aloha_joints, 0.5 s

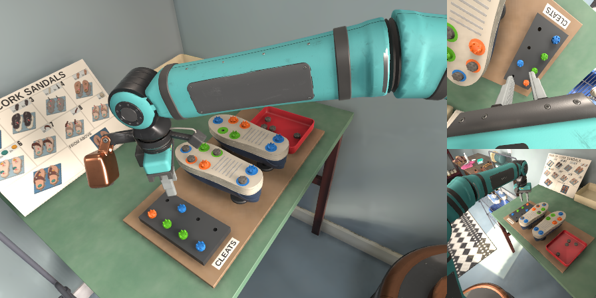R joints -35 19 83 -1 78 -19, 704 444 132, 0 -1 -100, -81 59 -1, 32. Camera 280 603 610, 59 -44 -67, -67 -74 -10
[-0.606, 0.326, 1.454, -0.009, 1.362, -0.331, 0.29]

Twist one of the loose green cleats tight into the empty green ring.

[-0.658, 0.378, 1.507, -0.001, 1.256, -0.333, 0.29]
